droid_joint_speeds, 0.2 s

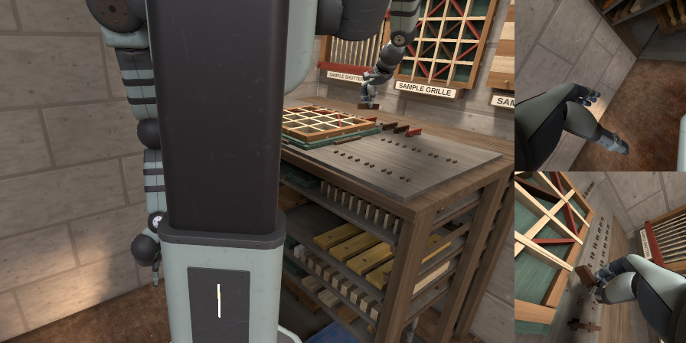R joints 126 27 -15 89 -20 0 -46, 570 -396 924, 6 -14 -99, 95 31 1, 3, tips 12 32 104, 20 47 106, 5 47 105, -8 36 47. L joints 24 1 9 53 34 66 42, 155 258 490, 7 3 -100, -90 -42 -7, 81, tips 13 10 103, 18 -89 104, 3 -89 105, -11 -90 102. Torso joints 768. Base. Camera -578 -86 1150, 91 6 -40, 7 -100 3

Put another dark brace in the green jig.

[0.19, -0.42, 0.31, 0.71, 0.50, 0.62, 0.63, 1.00, 0.000, 0.000, 0.000, 0.000, 0.000, 0.000, 0.000, 0.000, 0.000, 0.000, 0.000, 0.000, 0.00, 0.00, 0.00, 0.00, 0.00, 0.00, 0.00, 0.00, 0.000, 0.000, 0.000, 0.000, 0.000, 0.000, 0.000, 0.000, 0.000, 0.000, 0.000, 0.000, 0.000, 0.000, 0.000, 0.00]
